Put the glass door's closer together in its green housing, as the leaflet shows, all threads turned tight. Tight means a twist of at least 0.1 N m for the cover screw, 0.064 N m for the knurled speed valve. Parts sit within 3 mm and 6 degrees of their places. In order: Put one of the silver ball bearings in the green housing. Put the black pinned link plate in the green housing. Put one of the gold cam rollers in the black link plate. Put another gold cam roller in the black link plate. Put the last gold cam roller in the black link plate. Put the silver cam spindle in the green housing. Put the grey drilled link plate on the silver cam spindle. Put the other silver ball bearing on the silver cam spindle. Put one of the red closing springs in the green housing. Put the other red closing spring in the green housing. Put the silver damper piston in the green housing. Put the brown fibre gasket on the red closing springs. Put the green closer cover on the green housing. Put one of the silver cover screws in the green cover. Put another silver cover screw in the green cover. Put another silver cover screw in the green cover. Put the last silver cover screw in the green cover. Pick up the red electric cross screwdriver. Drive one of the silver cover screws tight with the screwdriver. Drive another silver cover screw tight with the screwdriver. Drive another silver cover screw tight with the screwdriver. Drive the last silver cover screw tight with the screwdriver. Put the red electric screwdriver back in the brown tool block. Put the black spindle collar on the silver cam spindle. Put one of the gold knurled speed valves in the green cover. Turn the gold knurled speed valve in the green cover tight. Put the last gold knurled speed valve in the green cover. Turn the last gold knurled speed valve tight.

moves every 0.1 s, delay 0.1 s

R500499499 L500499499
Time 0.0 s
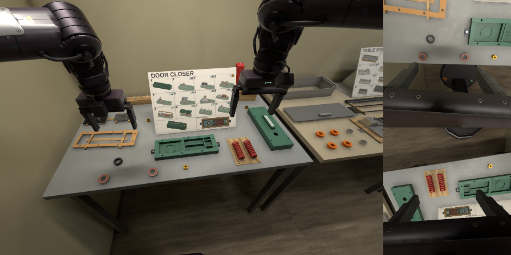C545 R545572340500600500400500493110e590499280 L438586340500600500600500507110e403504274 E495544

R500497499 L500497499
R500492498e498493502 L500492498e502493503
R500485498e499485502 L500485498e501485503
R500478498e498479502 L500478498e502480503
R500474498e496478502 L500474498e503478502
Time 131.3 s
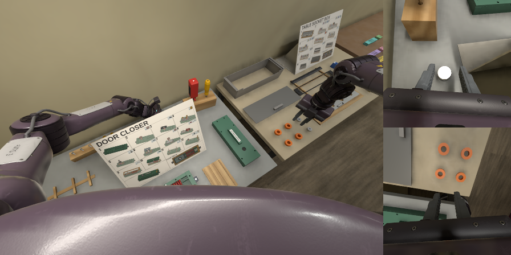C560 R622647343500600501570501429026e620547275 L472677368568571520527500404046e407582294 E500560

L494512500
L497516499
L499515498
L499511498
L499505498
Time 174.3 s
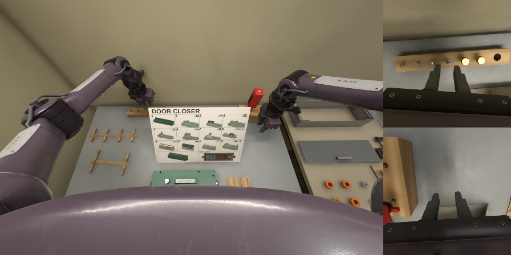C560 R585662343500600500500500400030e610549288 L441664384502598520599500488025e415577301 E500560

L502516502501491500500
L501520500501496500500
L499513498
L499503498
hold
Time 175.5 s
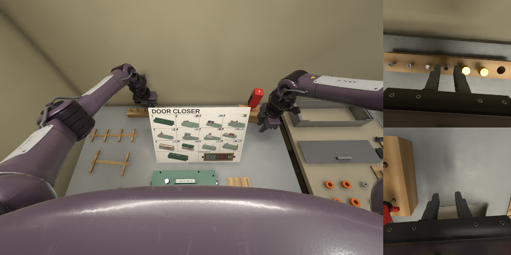C560 R584662343500600500500500400030e610549288 L442672385500598521600500499025e421579302 E500560

L499506498
L499512498500499500500
L500512498
L499508498
L499504497
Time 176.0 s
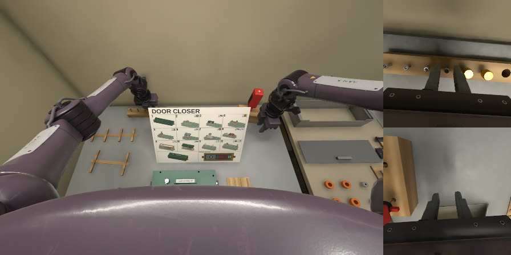C560 R584662343500600500500500400030e610549288 L442676385500598521600500500025e424580302 E500560

hold
hold
L499498497500500499475
hold
L499498498500500500500
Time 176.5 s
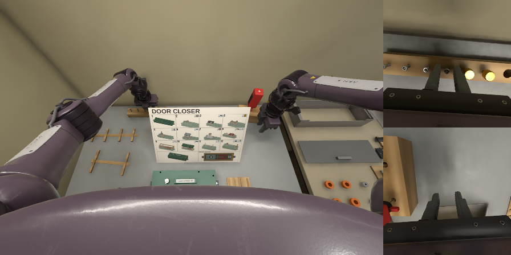C560 R584662343500600500500500400030e610549288 L442677385500598521600500500025e425581302 E500560

hold
L500499497
hold
hold
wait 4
L499499496
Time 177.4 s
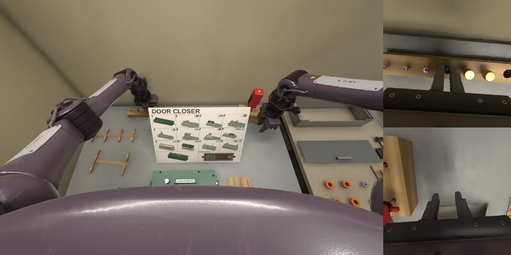C560 R584662344500600500500500400030e610549288 L442677385500598521600500500010e425581302 E500560

hold
hold
hold
L500492497
L500484498
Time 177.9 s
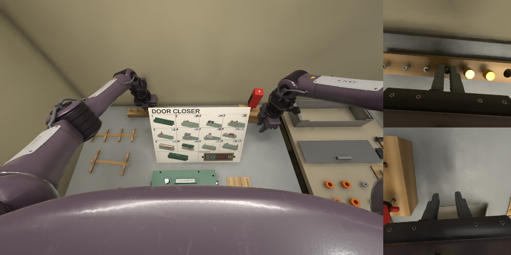C560 R584662344500600500500500400030e610549288 L442677385500598521600500500010e425581302 E500560

L499478498
L498475496
L496473491500501500500
L492474484500502500500
L486481470500504500500
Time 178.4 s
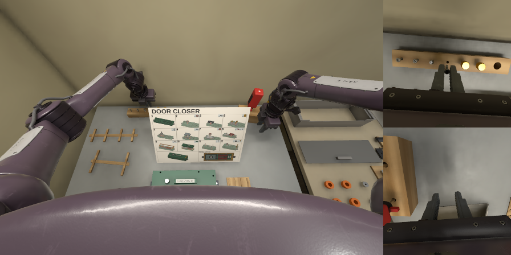C560 R584662343500600500500500400030e610549288 L441664383500598521600500499010e416579300 E500560

L482489457500505499500e458500474
L482493451499506499500
L487495449499507499500
L494496448500508500500
L500496448500508500500
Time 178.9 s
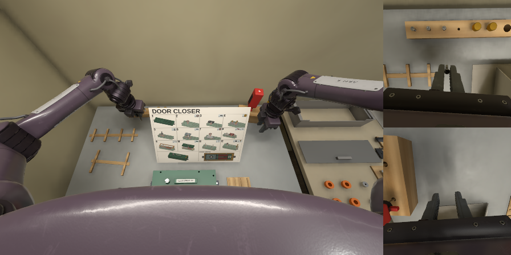C560 R584662344500600500500500400030e611549288 L433659359503598521599500488010e394578285 E500560

L506495449499508500500
L511495449499508499500
L516495450499508499500
L520495452500508500500e490494486
L524496454500508500500e494496491
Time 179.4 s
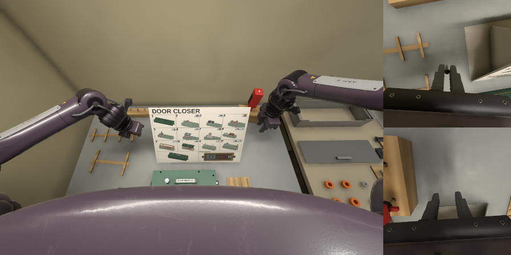C560 R584662344500600500500500400030e610549289 L438656332506598520596500473010e381575269 E500560

L527496455499507500500e497500495
L529495457499507500500
L531495458500508500500
L532495459500508500500
L532496460500507500500
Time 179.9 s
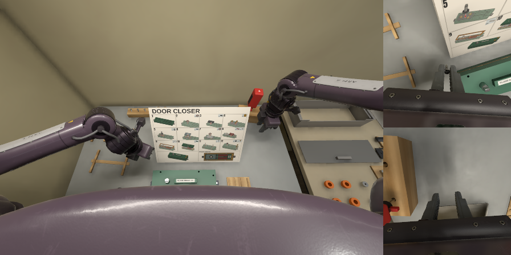C560 R584662344500600500500500400030e610549289 L454654308508598519591500459010e379575266 E500560

L529500465500506500500e513511515
L523507471499505500500e512509514
L514515483e507509505
L506519492500501499500
L501513496
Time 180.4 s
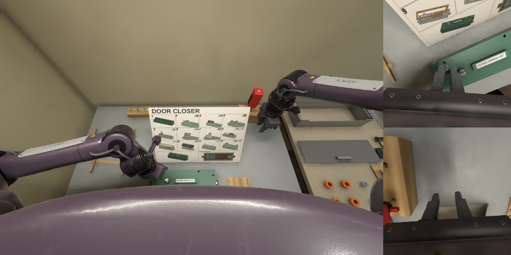C560 R584662344500600500500500400030e610549289 L466658293510598518588500452010e385582271 E500560

hold
L499500499500500500500
hold
hold
hold
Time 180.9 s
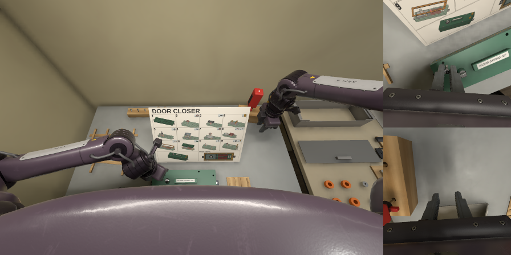C560 R584662344500600500500500400030e610549289 L466660293510598518587499451010e384582269 E500560

hold
hold
L500500500
hold
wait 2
L497501501
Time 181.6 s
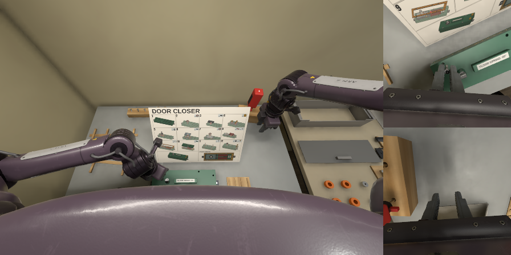C560 R584662344500600500500500400030e610549289 L466660293510598518587499451010e385582270 E500560

L496503503500500501500
L495505503
L496505502500500501500
L497504500
L499504500
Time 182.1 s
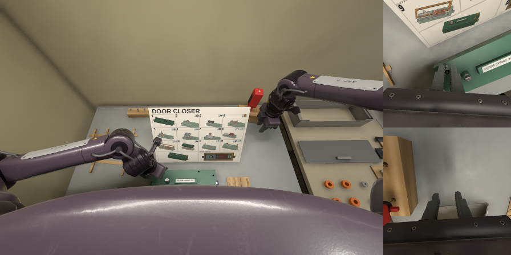C560 R584662344500600500500500400030e610549289 L464662295509598517587501451010e384582269 E500560

L500504499
L500503499
hold
L499500499
hold
L500500499
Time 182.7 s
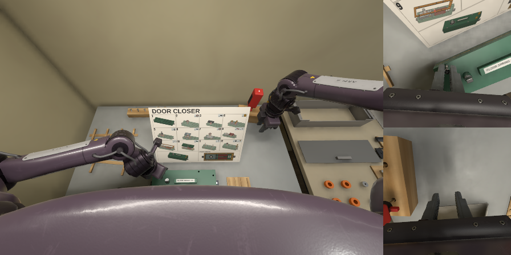C560 R584662344500600500500500400030e610549289 L464664295509598517587501451010e384583269 E500560

L500502499
L500511499
L499520499
L499521499
L499516499
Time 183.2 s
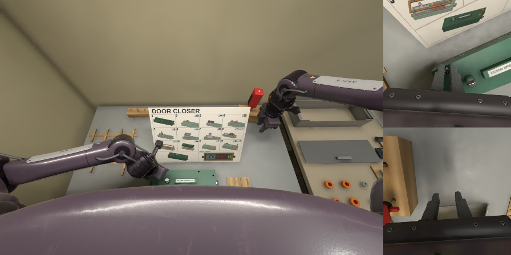C560 R584662344500600500500500400030e610549289 L464670295509598517587501451010e385584268 E500560

L499509499
hold
hold
L498505498
L498503498
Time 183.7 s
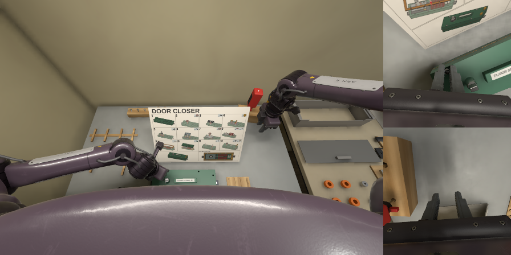C560 R584662344500600500500500400030e609549290 L464673296509598518587501451010e384585267 E500560

L498496498
L498487498
L499479499
L499478499
L499479499
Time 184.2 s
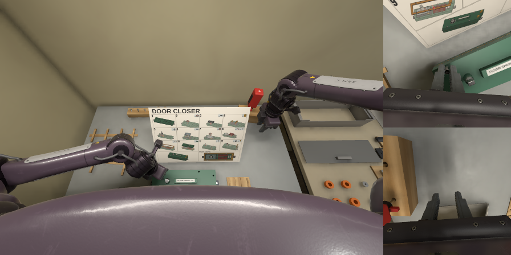C560 R584662344500600500500500400030e610549289 L464666295509598518587501451010e384584267 E500560

L500482499
L503490497
L507496496
L506499496
hold
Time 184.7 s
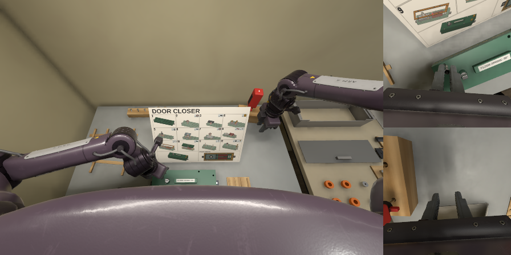C560 R584662344500600500500500400030e610549289 L466660294509598517587501451010e386584270 E500560

hold
hold
L497502500500500499500
L495504501
L494504501501500498500
L495504500
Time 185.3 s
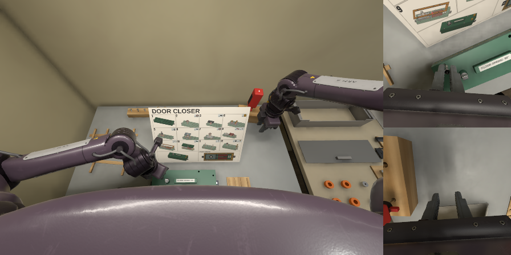C560 R584662344500600500500500400030e610549289 L465661295510598517587500451010e385583269 E500560

L497504499
L499504499
L500505499
L500504499
hold
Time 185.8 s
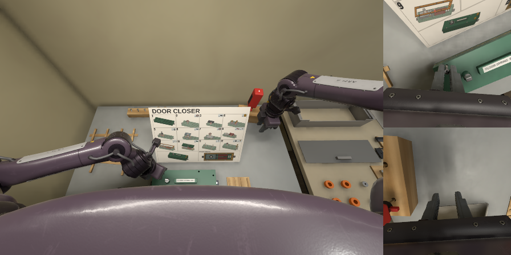C560 R584662344500600500500500400030e610549289 L464664295511598518587499452010e383582266 E500560

L499500499
hold
hold
L500511499
L500522499
L500522499e501503499
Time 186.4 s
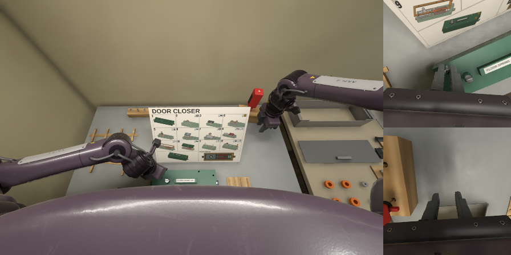C560 R584662344500600500500500400030e610549289 L464666295511598518587499451010e383583266 E500560

L499516499
L499508499
hold
hold
hold
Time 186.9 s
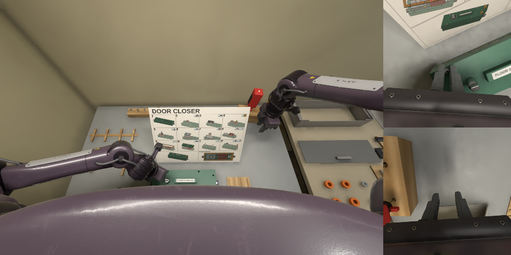C560 R584662344500600500500500400030e610549289 L464674295511598518587499451010e383584265 E500560

L499502499500500500510
L499502499500500500508
hold
hold
hold
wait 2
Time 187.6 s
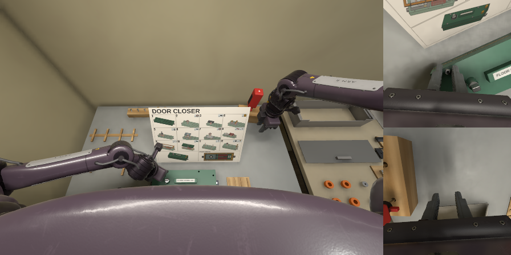C560 R584662344500600500500500400030e610549289 L464674295511598518587499451018e383584265 E500560

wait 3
L499487499
L497474502500500500507
L488473512500498500500
L479479521500496500500
L472486531500494500500
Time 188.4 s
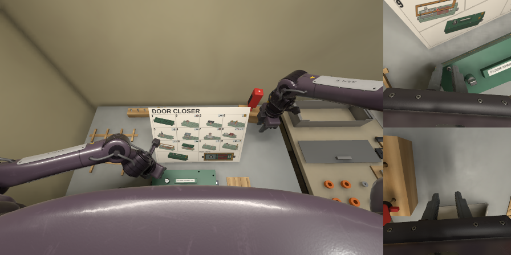C560 R584662344500600500500500400030e610549289 L462666298511598518588499452018e382581266 E500560

L468491538500493500500
L469492541500492500500
L471492543500492500500
L473491545500492501500
L476491545500492501500e506497517
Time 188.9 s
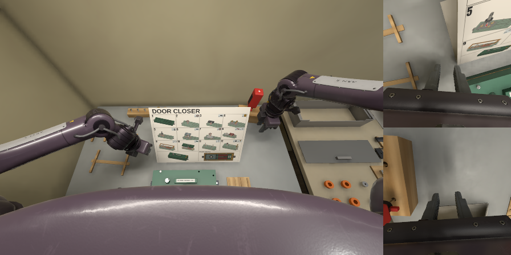C560 R584662344500600500500500400030e610549289 L446660319508598520594499465025e379574266 E500560

L480492546500492500500
L482494547500492500500
L484499548501493501500
L487504550501492501500
L490507549500492500500
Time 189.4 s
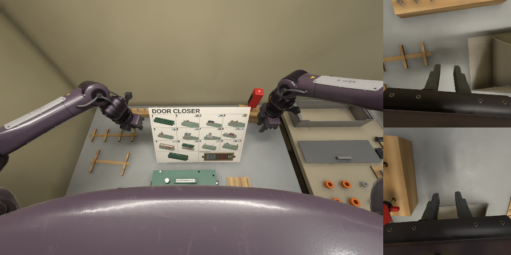C560 R584662344500600500500500400030e610549289 L435657346505598520598500479025e384574276 E500560

L493508550500492500500
L496509550501493501500
L498509549501493501500
L500511544501493501500
L502514536501495501500
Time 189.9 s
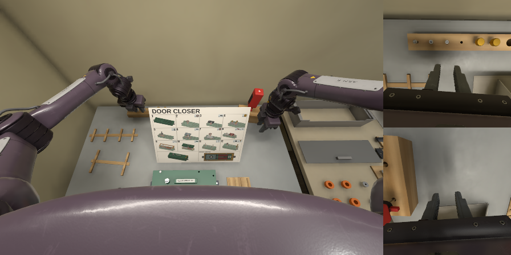C560 R584662344500600500500500400030e610549288 L432662374502598520600499494025e401577293 E500560

L501518523501497501500
L500522510501498500500
L499516502501499500500
L499506499
hold
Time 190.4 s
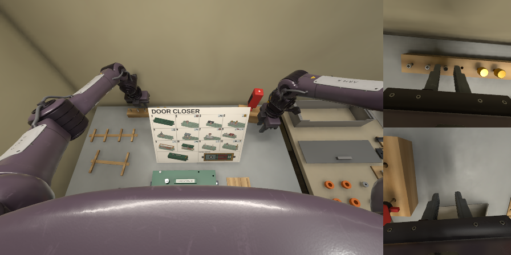C560 R584662343500600500500500400030e610548288 L432672385500598520600500500025e418578301 E500560

hold
hold
hold
L500499496
hold
L499498496
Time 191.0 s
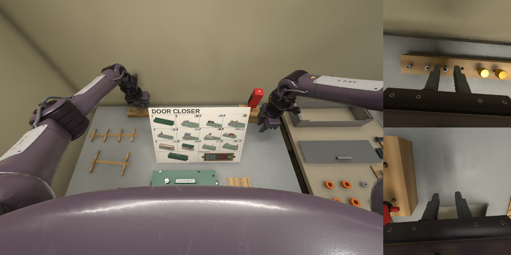C560 R584662343500600500500500400030e610549288 L432672385500598521600500500025e418578301 E500560

hold
hold
L500505498
L499511498
L499512497
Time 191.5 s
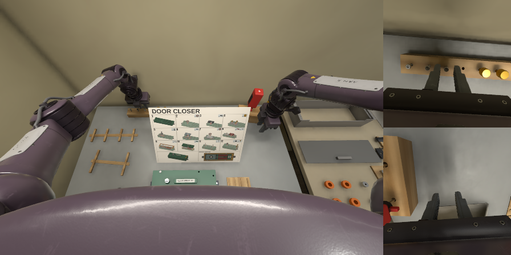C560 R584662344500600500500500400030e610549288 L432674385500598521600500500025e418579301 E500560

L499508498
L499503497
L499500497
hold
hold
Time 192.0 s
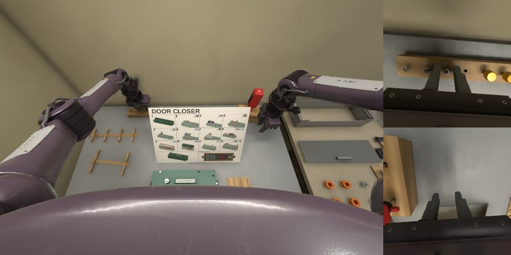C560 R584662343500600500500500400030e610549288 L432677385500598521600500500025e421580302 E500560

L500498497500500500475
hold
hold
hold
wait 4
L500491497
